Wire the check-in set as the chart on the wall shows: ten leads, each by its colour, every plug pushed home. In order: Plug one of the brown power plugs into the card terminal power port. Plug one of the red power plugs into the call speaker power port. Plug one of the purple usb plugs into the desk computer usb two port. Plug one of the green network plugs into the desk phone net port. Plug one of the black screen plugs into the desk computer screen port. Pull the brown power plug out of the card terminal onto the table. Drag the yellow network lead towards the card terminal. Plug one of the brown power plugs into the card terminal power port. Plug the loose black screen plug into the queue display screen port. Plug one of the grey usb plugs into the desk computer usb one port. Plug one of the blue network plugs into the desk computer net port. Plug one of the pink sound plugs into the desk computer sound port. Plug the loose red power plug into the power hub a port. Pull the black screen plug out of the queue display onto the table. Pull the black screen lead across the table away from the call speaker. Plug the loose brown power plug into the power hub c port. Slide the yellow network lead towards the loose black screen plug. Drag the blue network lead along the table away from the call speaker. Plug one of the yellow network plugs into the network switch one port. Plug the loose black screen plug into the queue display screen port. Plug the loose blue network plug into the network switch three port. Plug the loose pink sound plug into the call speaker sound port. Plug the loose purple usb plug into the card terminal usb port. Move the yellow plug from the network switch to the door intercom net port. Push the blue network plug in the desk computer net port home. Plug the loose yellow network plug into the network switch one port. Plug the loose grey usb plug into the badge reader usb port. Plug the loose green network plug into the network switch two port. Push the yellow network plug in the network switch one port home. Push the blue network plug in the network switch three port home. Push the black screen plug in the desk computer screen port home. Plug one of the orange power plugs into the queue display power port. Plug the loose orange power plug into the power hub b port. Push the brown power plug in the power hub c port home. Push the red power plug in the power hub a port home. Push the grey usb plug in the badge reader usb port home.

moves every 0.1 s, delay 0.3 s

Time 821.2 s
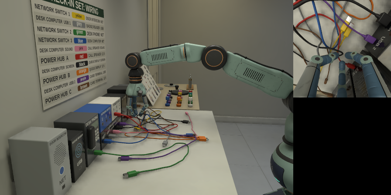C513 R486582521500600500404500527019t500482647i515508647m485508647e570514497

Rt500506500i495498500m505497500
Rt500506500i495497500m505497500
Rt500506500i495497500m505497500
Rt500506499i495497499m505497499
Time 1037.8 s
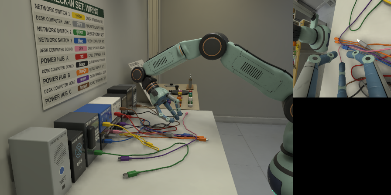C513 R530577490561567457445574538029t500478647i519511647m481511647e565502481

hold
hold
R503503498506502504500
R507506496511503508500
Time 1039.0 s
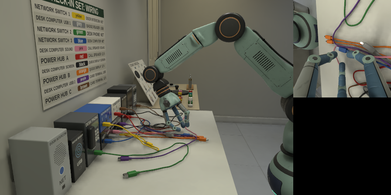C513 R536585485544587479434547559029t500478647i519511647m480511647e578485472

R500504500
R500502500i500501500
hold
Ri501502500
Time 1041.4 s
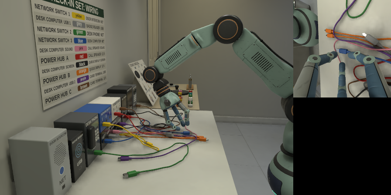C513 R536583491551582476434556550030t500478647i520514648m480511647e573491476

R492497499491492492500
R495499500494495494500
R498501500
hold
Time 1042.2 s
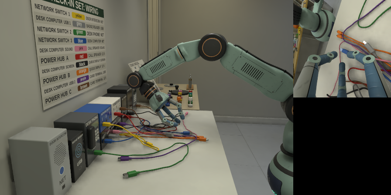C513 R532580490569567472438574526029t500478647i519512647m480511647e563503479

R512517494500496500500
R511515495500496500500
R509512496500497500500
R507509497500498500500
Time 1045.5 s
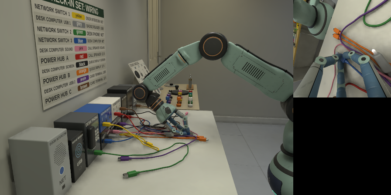C513 R539591487571566476437575520008t500491646i513503646m487503646e563502477

R489477495506505505500t500506497
R486485494512510510500
R484490493516515513500
R481492492518519515500
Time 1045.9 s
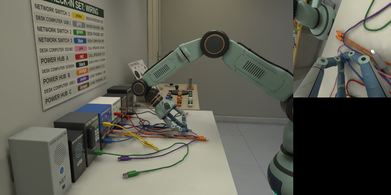C513 R537584486569568477436573523004t500497643i513503646m487504646e566498475

R479492491517522516500
R479492491515523516500
R479492492512523516500
R477492492511525516500
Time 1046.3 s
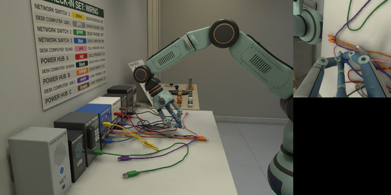C513 R529580483548585481433550555004t500498643i513503646m487504646e574488470

R477492491509526516500
R478493492507526516500
R478492492505528516500
R479492492503528515500
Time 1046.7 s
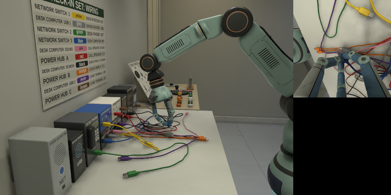C513 R518577480521597485451523584004t500498643i513503646m487504646e582480466

R480492493501527514500
R480493493499528514500
R481494493498528514500
R481493493496528514500
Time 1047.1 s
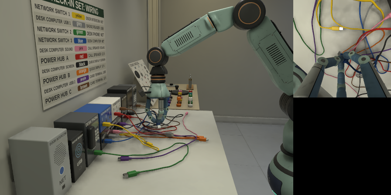C513 R508573476493599489486510598004t500498643i513503646m487504646e589475463

R482494494494528514500
R483494495493528514500
R484495495492527513500
R485496495490527513500
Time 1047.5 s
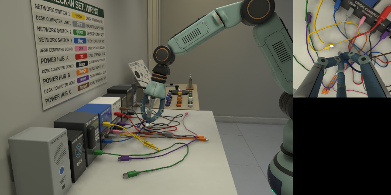C513 R498570473468595493526516595004t500498643i513503646m487504646e594472461

R486497496489526513500
R487497497489525513500
R488498498488524512500
R489499498487522512500
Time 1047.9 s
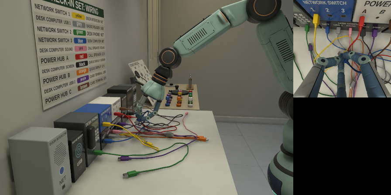C513 R490568471446584499559539570004t500498643i513503646m487504646e597470460

R490500499487521512500
R491500499488519511500
R494500500491515508500
R497500500494509505500
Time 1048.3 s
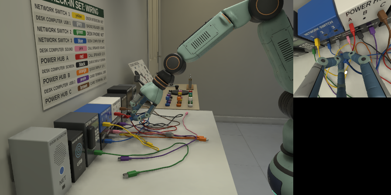C513 R485567471433574504569559542004t500498643i513503646m487504646e597470459

R497500500495506504500
R497500500495505504500
R497501500495505504500
R497500500494506505500
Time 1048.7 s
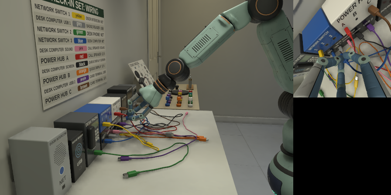C513 R482566471427568509568571520004t500498643i513503646m487504646e596471459

R496500501492509507500
R494501502491512508500
R491502502491511507500
R488503502493508506500
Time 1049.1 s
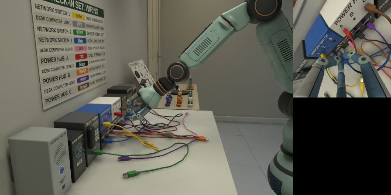C513 R481566471423563510564576507004t500498643i513503646m487504646e595471459

R486503502
R487503502
R493502501
hold
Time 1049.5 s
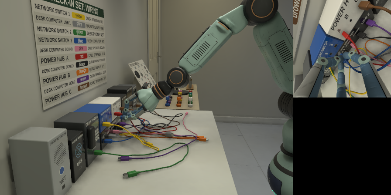C513 R476567472419557514556582490004t500498643i513503646m487504646e591473459

R500499500
hold
hold
R498498502500502499500
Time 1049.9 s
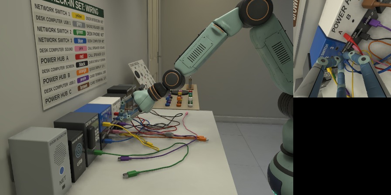C513 R474568472419557514556582490004t500498643i513503646m487504646e589474459

R496496503501505498500
R495496503501505498500
R494498502500503499500
R494500500500502499500
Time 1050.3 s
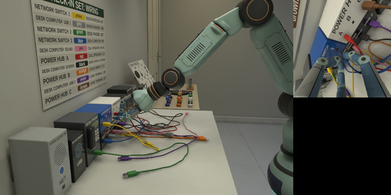C513 R473567473420558517557582488004t500498643i513503646m487504646e589474458

R496503499
R496503498500500500500
R497502499
R497501499
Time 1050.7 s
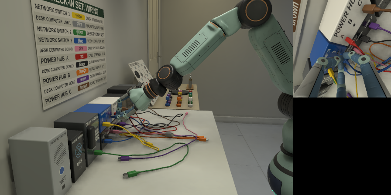C513 R470567474422559520558581486004t500498643i513503646m487504646e587475458

R498501500
R498500500
R497500501
hold
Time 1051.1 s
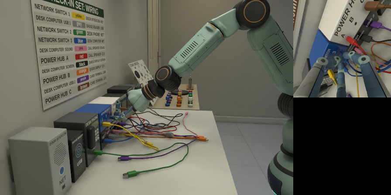C513 R469567473422559520557581487004t500498643i513503646m487504646e586476458

hold
R497500500
R496501501
R495501501
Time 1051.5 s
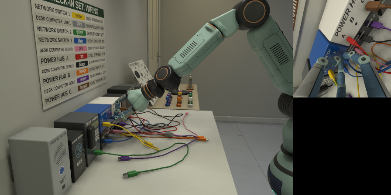C513 R469567473422559520558581486003t500498643i513503646m487504646e586476458

R495501501
R496501501
R495501501
R494501501
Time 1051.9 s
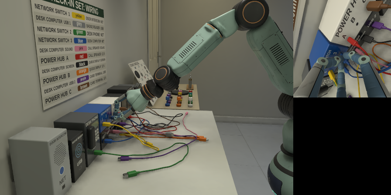C513 R468567473422559520558581486003t500498643i513504646m487504646e585477458

R494501501
hold
hold
R493501502t500507496i479491488m521491488
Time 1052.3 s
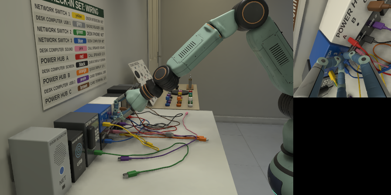C513 R467567474422559520558581486003t500499642i513504646m487505646e585477458

R491501502t500511492i474488482m526488482
R491501502t500512492i473488481m527487481
R491502502t500511493
R493502501
R492502501i472488481m526487482
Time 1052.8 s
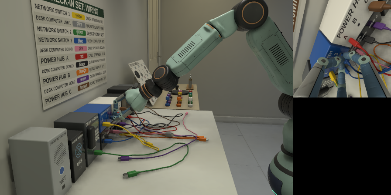C513 R466567474422559520558581486002t500500642i513504646m488505646e584478458

hold
Ri473488482
R496502501
R498502500
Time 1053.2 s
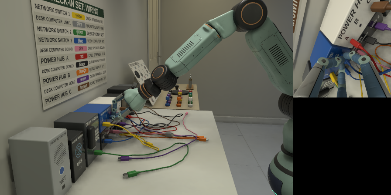C513 R466567474422559520558581486002t500501641i513504646m488506646e584478458

R498502500
R498502500
hold
hold
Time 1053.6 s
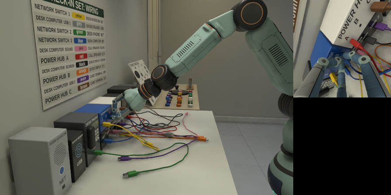C513 R466567474422559520558581487002t500500642i513504646m488505646e584478458

R499501500
hold
Rt500512492
hold
R500500500
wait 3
Rt500508495i480492489m519491489
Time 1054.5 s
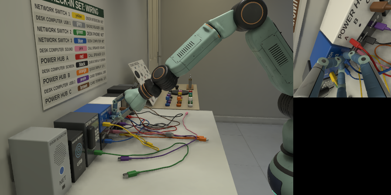C513 R466567474422559520558581487002t500500642i513503646m488505646e584477458

R498501500t500502498i494498497m506497497
R498502500t500499500i501501500m499501500
Rt500497500i503501500m497502500
R498502501t500493501i504503500m496503500
Rt500480503i509508500m491507500
Rt500477504i506507500m493506500
Rt500486503i502504500m497503500
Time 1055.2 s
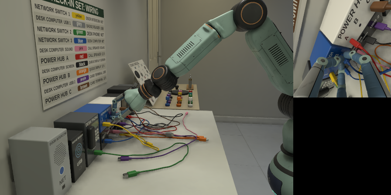C513 R466567474422559520557581486009t500496642i516505646m485507646e584478458

Rt500487504m501500500
R498499500t500487505
R499499500t500486506
R501498500t500484506
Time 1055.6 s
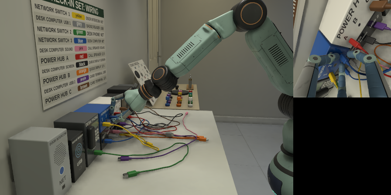C513 R466568474422559520558581487026t500484643i520511646m480511646e584478458

R503498499t500484506
R506496499t500484505
R509494499t500486505
R511489499
R514487499t500501500
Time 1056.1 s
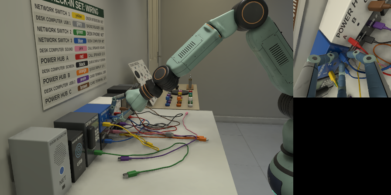C513 R468567473422559520558581486030t500478646i520511646m480511646e586476458

R517488501500502500500t500512496i495498499m505498499
R519490505500506500500t500518494i489495496m511494496
R523492512500512500500t500507498i498500500m502499500
R529496519500517500500t500507498i495497498m505497498
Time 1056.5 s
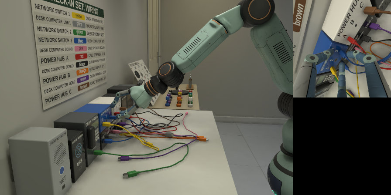C513 R473562473422559520557581486035t500469649i520511646m481511646e593472458

R536499528500522500500t500500501i500500501m500500501
R542501536500527499500t500498501i503502502m496502502
R543503540501528499500
R542505541501528499500t500498501
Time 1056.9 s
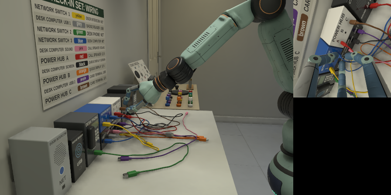C513 R485559480427558535553581475016t500483645i513508644m487507644e600469457

R542507543500528499500
R541508544500528500500
R540509545501528500500
R539510544501527499500
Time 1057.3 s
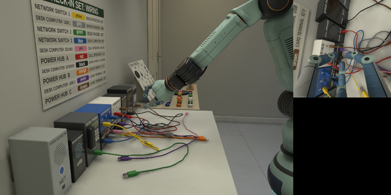C513 R504561497447559561539581456024t500480647i517510646m483509646e603467457

R539511545501527499500
R538513545501527499500
R536514545501527500500
R533515543500526500500
